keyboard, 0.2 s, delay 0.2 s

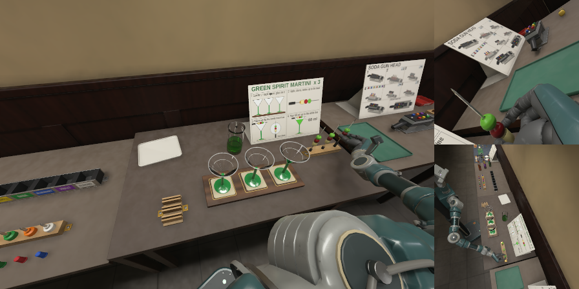R 600 493 532, -20 26 94, 98 0 21, 6, tips 15 33 124, 16 62 125, 7 45 62, -10 42 56, -22 41 51. Base. Head -38 46. Camera 1418, 0 72 70, 100 0 0

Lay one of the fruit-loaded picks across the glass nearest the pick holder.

> d1 r27 s15 k6 q1 x6
